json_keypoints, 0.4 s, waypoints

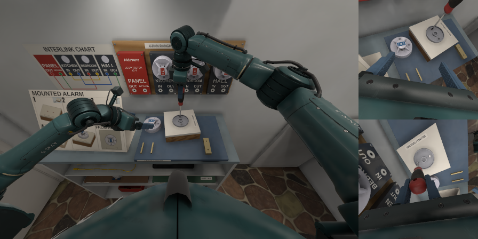R 571 -12 1059, 15 2 -99, -98 15 -15, 32. L 462 155 994, 56 -42 -71, -59 -81 2, 105. Base. Head -1 45. Camera 110 -1 1350, 71 -1 -71, -1 -100 0
{"right": {"points": [552.6, -14.3, 1177.3, 596.6, -16.0, 1062.6, 545.5, -8.0, 1054.8]}, "left": {"points": [394.9, 206.2, 1079.1, 425.8, 104.8, 995.0, 499.2, 205.8, 993.0]}, "base": [0.0, 0.0, 0.000], "head": [-0.009, 0.785]}

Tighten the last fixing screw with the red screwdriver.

{"right": {"points": [553.4, -15.9, 1174.0, 577.3, -22.0, 1056.1, 568.6, -4.0, 1055.2]}, "left": {"points": [395.5, 206.2, 1078.9, 426.4, 104.8, 994.8, 499.8, 205.8, 992.8]}, "base": [-0.1, -0.1, 0.000]}
